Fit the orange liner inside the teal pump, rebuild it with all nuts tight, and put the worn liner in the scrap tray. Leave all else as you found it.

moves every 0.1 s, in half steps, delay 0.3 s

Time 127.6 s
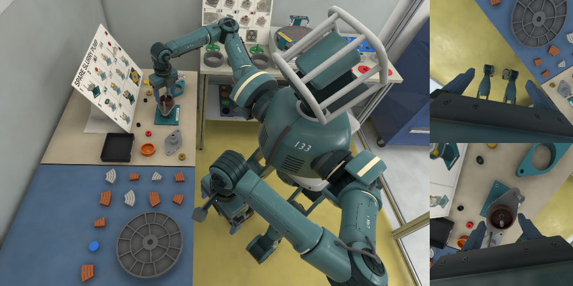C552 R463696461500600500573500568069e524639503 L518665317501600500439501579110e578628277

R502522501500500500460
R500510500500500500460
R500504500500500500460
R500500500500500500460
R500498500500500500490
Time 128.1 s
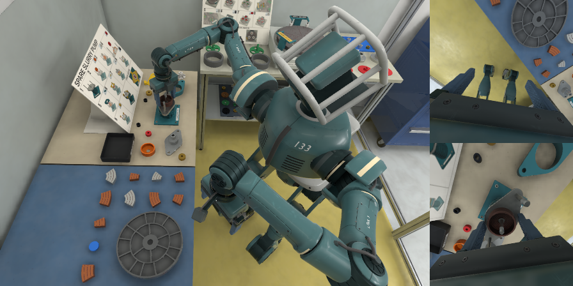C552 R463701461500600500573500568065e524639502 L518665317501600500439501579110e578628277

R500488500500500500490
R500470500500500500490
R500442500
R498420499e499504502
R497416498e493506500
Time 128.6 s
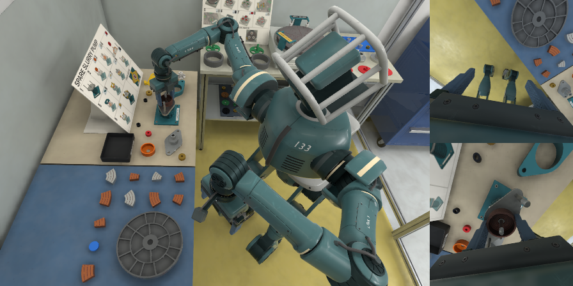C552 R463701461500600500573500569055e524639502 L518665317501600500439501579110e578628277

R493424493e479508496
R479450477e457512488
R463476458500498500500
R449494439500496500500
R439500426500494500500
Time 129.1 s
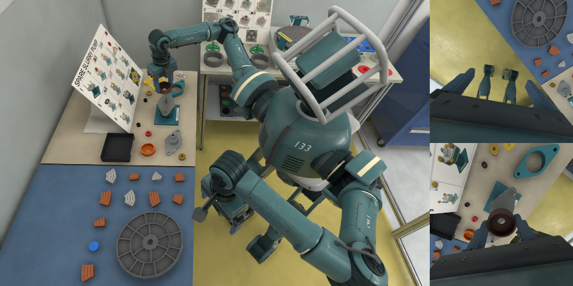C552 R462682460500600500573500569055e522640502 L518665317501600500439501579110e578628277

R435500421502492501500
R437502425501492503500
R447504438499494502500e428546438 Le500502500
R461504454500494500500e452522456
R467502459501494503500e463506461
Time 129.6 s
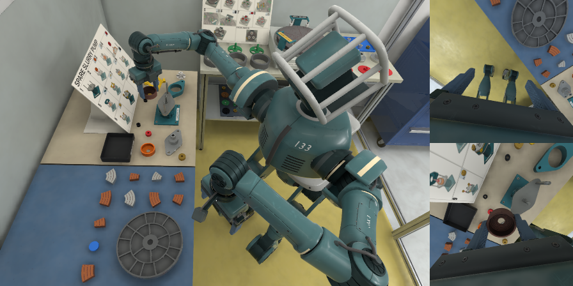C552 R448678444501600500570499572055e499650492 L518665317501600500439501579110e578628277

R466510458501494503500e467504463
R453538444500492500500e463508454
R441568430500492500500e460516442
R435588421500492500500
R437596425499494502500
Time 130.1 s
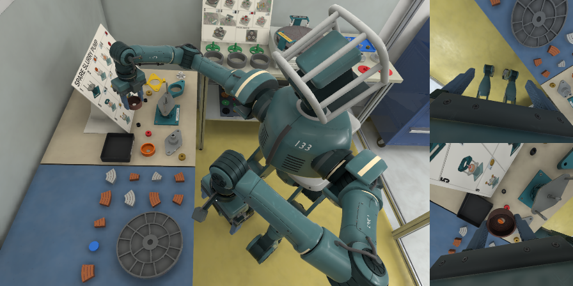C552 R437680430500600500565500576055e485656478 L518665317501600500439501579110e578628277

R448590437499496502500
R462574453499496502500
R476552472
R489534488
hold
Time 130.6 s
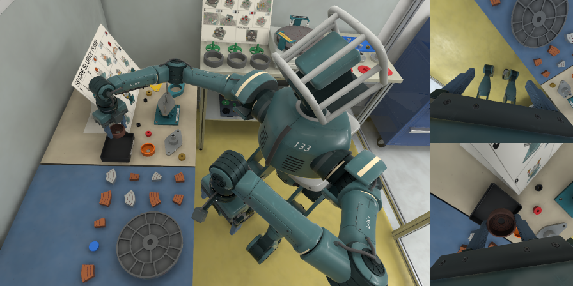C552 R420702411501600500561499580055e474663460 L517665317501600500439501579110e578628277

R500504500
hold
hold
R509518504500496500500
R514538507500494500500
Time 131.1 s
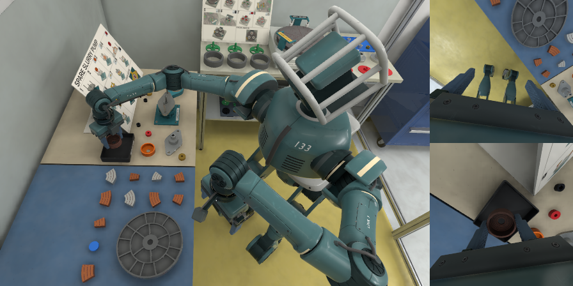C552 R417710407500600500560500580055e473666456 L518665317501600500439501579110e578628277

R510548507500496500500
R503546502
R500534500
R500522500
hold
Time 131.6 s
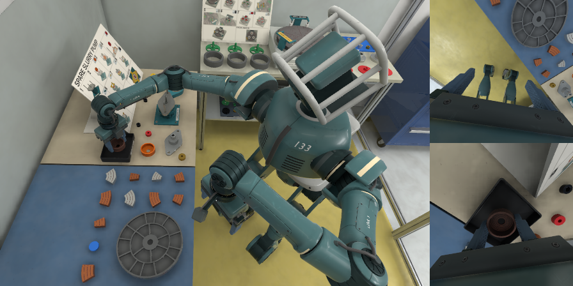C552 R419717408500600500557500582055e474668458 L518665317501600500439501579110e578628277

hold
hold
R502504501500498500514
hold
R500504500500500500500
hold
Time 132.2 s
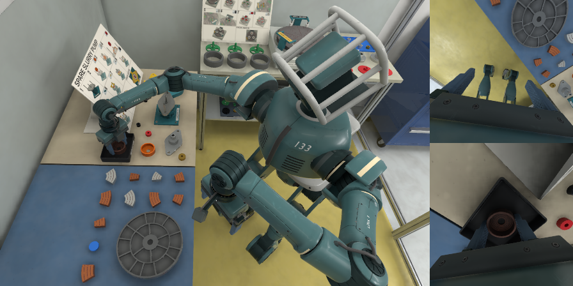C552 R419721408500600500557500582055e475669458 L518665317501600500439501579110e578628277

R500490500
R500472500
R506460499
R513458499
R536468500
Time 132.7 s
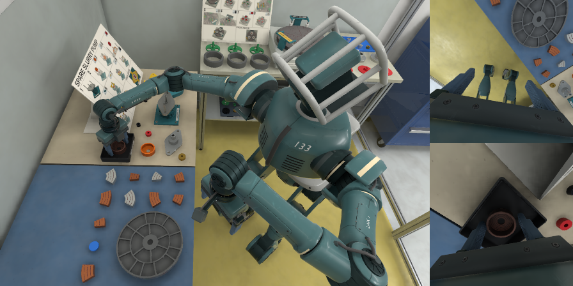C552 R419720409500600500557500582069e475669459 L518665317501600500439501579110e578628277

R569484498
R594498496
R607502495
R594510496
R564520497
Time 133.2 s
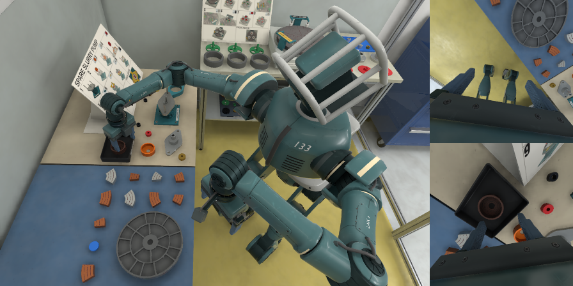C552 R430712408499600500557500582069e477666464 L518665317501600500439501579110e578628277

R536520497
R516512498
hold
hold
hold
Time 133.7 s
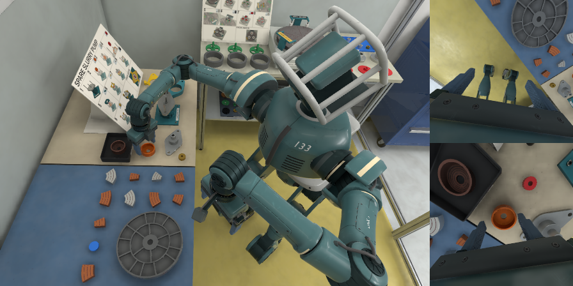C552 R448715407499600500557500582069e482665473 L518665317501600500439501579110e578628277

R502516504
R504532508
R504532508
R501522503500500500460
R500512500500500500460
R500504500500500500460
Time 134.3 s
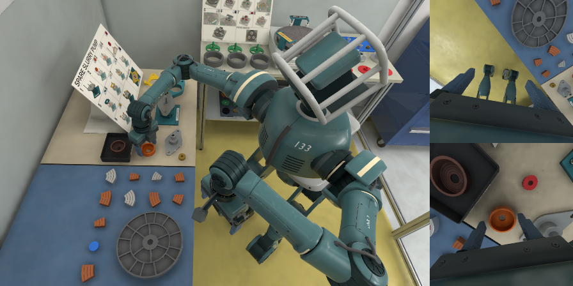C552 R449719408500600500557500582069e483665474 L518665317501600500439501579110e578628277

R500500500500500500460
R500498500500500500490
R500486500500500500490
R500468500500500500490
R502440508
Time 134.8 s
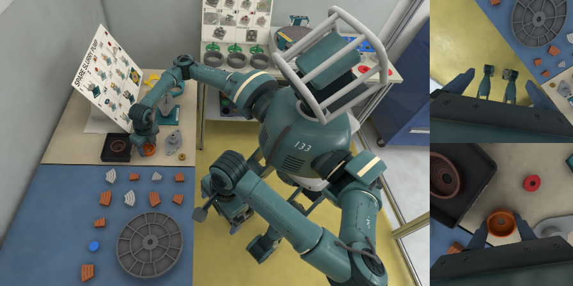C552 R449722408500600500557500582056e483666474 L518665317501600500439501579110e578628277

R504416519
R511402545
R517398572
R521396591
R525406599
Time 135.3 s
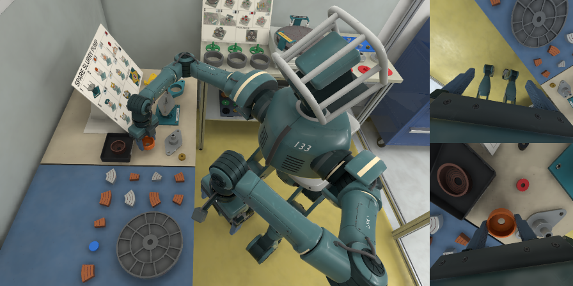C552 R449710410500600500557500582056e484663476 L518665317501600500439501579110e578628277

R526434602
R527462604
R527484604e587466553
R526496602e589476547
R522510589e582478536
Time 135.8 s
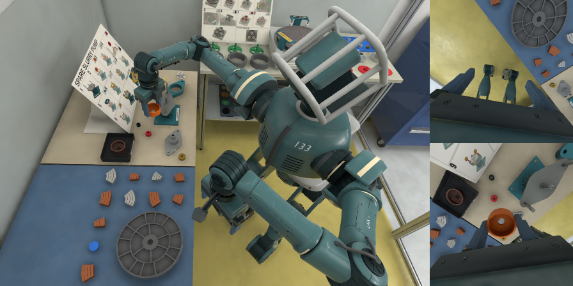C552 R455685433500600500557500582056e498652491 L518665317501600500439501579110e578628277

R518524570e565484524
R513528545e542492513
R506522521e523492506
R502514508e509494501
hold
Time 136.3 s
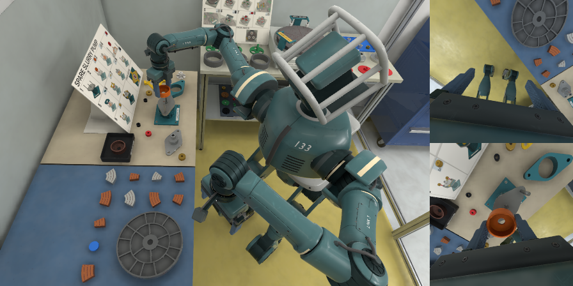C552 R462686458500600500557500582056e520645503 L518665317501600500439501579110e578628277

hold
hold
R498514499
R498528499
R500536500
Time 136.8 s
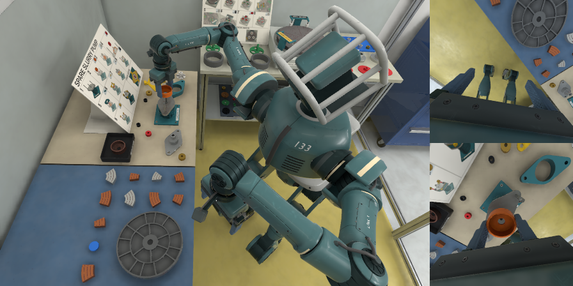C552 R463689461500600500557500582056e523644503 L518665317501600500439501579110e578628277

R502540501
R500540500
R500536500
R501526498
R500516500
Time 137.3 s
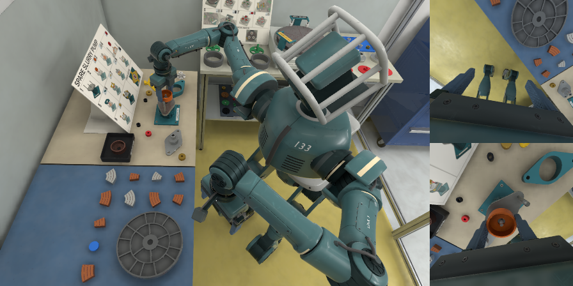C552 R463696461500600500557500582056e524643503 L518665317501600500439501579110e578628277

R500508500
hold
hold
R500504500500500500513
hold
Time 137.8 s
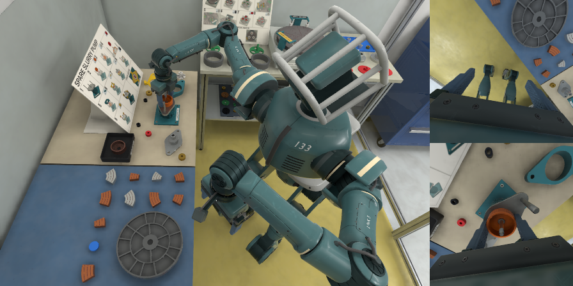C552 R463702461500600500557500582056e524643503 L518665317501600500439501579110e578628277

hold
hold
R500492500
R500480500
R500460500500500500460e497510501
R500436500500500500460e497508501
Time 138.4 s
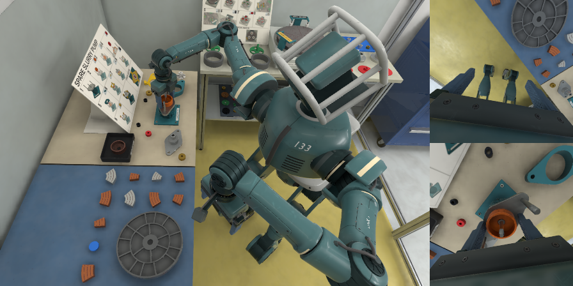C552 R463703461500600500557500582069e524643503 L518665317501600500439501579110e578628277

R501420510500500500460
R502418526500502500468
R507434548e525478502
R510462572501504498500e540474505
R510484589501506498500
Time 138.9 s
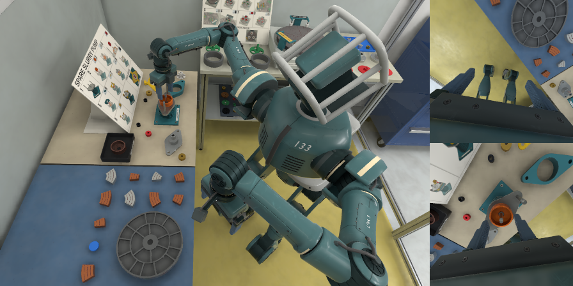C552 R463690462500600500557500582050e524644504 L518665317501600500439501579110e578628277

R512496594500506500500e550480504
R512500597500506500500e550470500
R512500597500508500500
R512506597500510500500
R510520596500510500500
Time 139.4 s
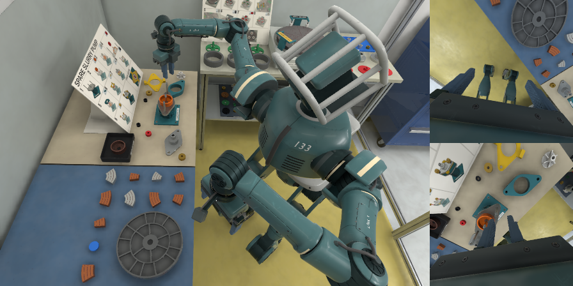C552 R465680481500600500560500580027e535639505 L517665317501600500439501579110e578628277

R512544597503508499500
R513570595503508499500
R512588597502508501500
R510594596500506500500e500538507
R509588583500504500500
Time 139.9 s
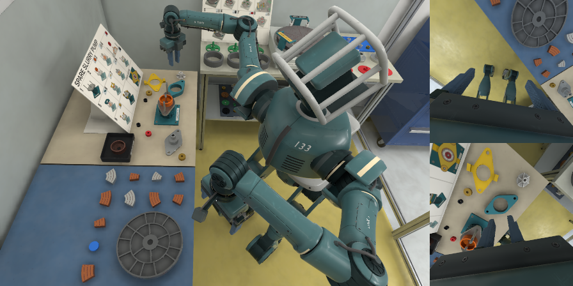C552 R469684507500600500566500575027e543637505 L518665317501600500439501579110e578628277

R507578565
R506556542
R501536520
R499520504502502501500
hold
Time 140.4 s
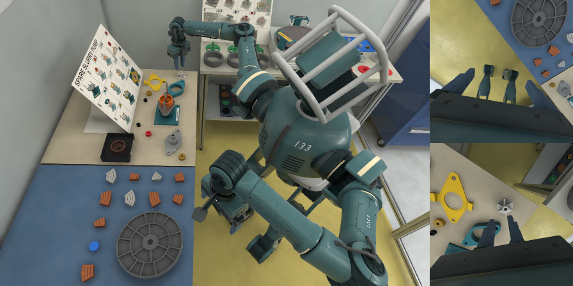C552 R472708531500600499570501571027e542645507 L518665317501600500439501579110e578628277

hold
hold
hold
R500514500
R500526500
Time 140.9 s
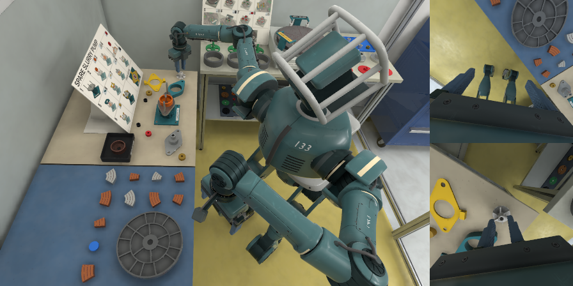C552 R472713533500600500571500571027e542647507 L518665317501600500439501579110e578628277

R500526500
R500518500500500500473
hold
hold
R500500500
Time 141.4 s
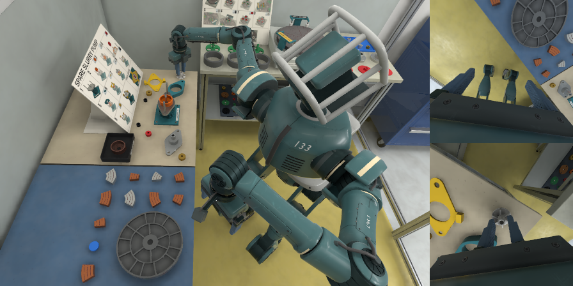C552 R473718533500600500571500571027e541648507 L518665317501600500439501579110e578628277

R500498500
R500488500
R499472497
R499446487e507488500
R496422473
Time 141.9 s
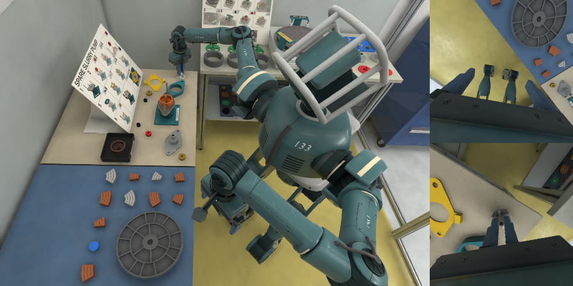C552 R473718533500600500571500571014e541648507 L518665317501600500439501579110e578628277

R494408448
R491404424
R489402408
R489410401e494474494
R487436400e486484496
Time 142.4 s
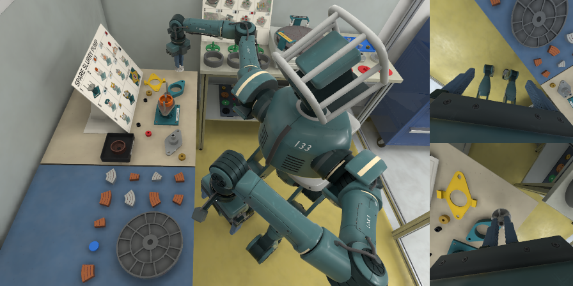C552 R471699525500600500571500571014e543643506 L518665317501600500439501579110e578628277

R486462399e481490497
R486484399e475494498
R487496400e471498497
R487500400e466500497
R487502400e462502496
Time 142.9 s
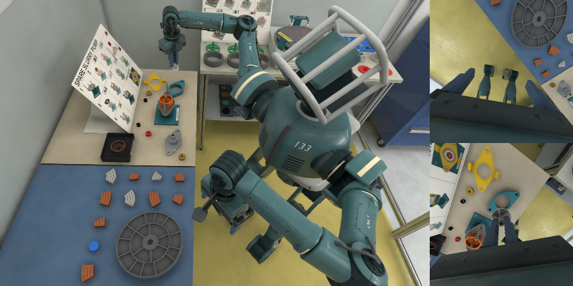C552 R468681498500600501571500571014e542636505 L518665317501600500439501579110e578628277

R487502400e451506494
R488502406
R492508422
R493514445
R496518471
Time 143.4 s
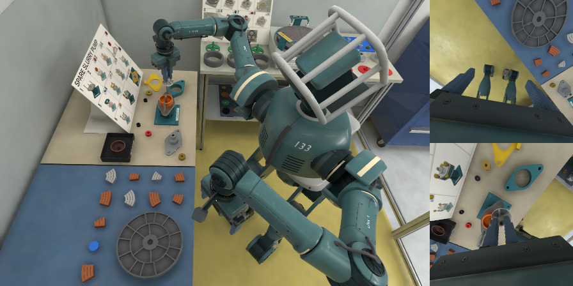C552 R464681471500600500571500571014e532636504 L518665317501600500439501579110e578628277

R498520489
R499512497
hold
R500500500
hold
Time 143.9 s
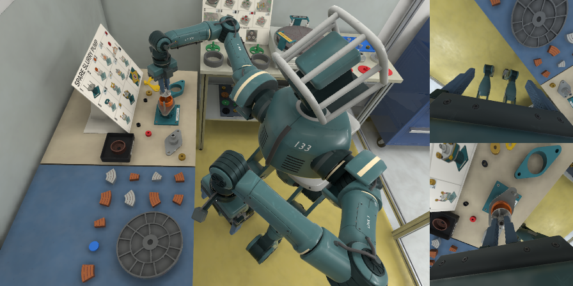C552 R463685461500600500571500571014e524638502 L518665317501600500439501579110e578628277

R500502500
R499516502
R499534502
R502544501
R502544501
R500536500
R500524500
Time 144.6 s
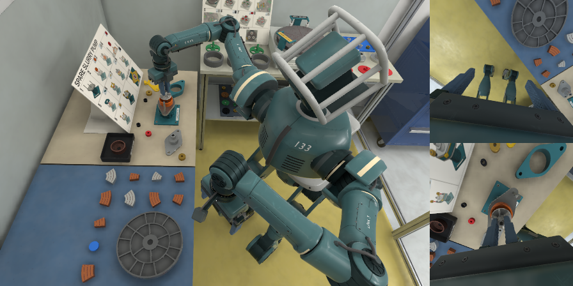C552 R462690461500600500571500571014e524637502 L518665317501600500439501579110e578628277

R500512500
hold
hold
R500504500500500500510
R500504500500500500507
hold
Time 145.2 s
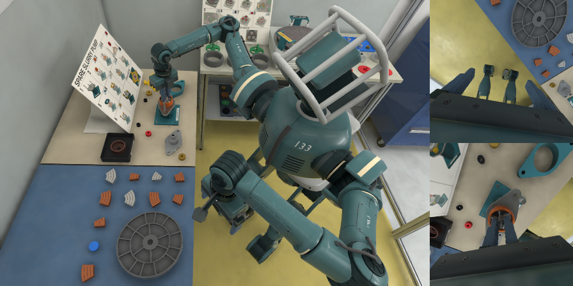C552 R462697461500600500571500571014e525637502 L518665317501600500439501579110e578628277

hold
R500496500
R500482500
R500466500500500500516
R499460497500498500500
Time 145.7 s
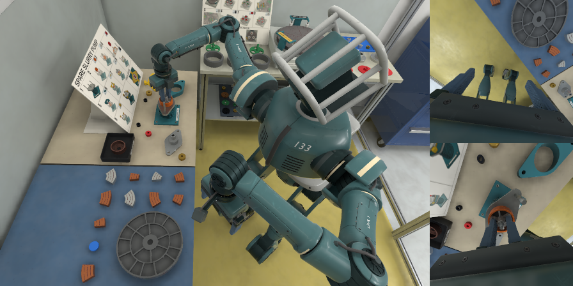C552 R462697461500600500571500571021e525637502 L518665317501600500439501579110e578628277

R495462489500496500500
R482478466500486500500
R468496443500474500500
R455516420501460498500
R448534408500452500500
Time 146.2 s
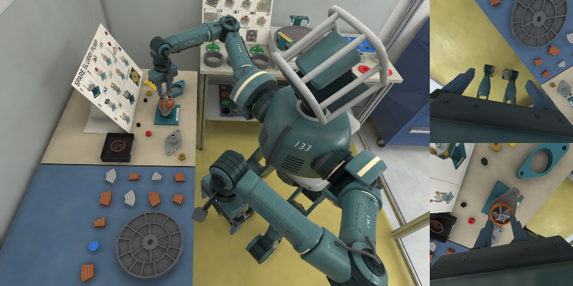C552 R462689460500600500569500572037e524637502 L518665317501600500439501579110e578628277

R448568405500452500500
R454594414500458500500
R469602438499470502500
R483588467499484502500
R493564486
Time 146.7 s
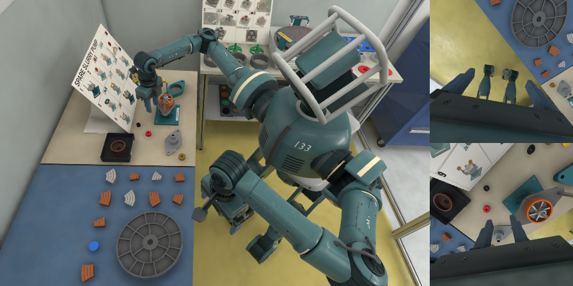C552 R450696439500600500540500592037e501649493 L518665317501600500439501579110e578628277

R498540496
R499518502
hold
R502500501
hold
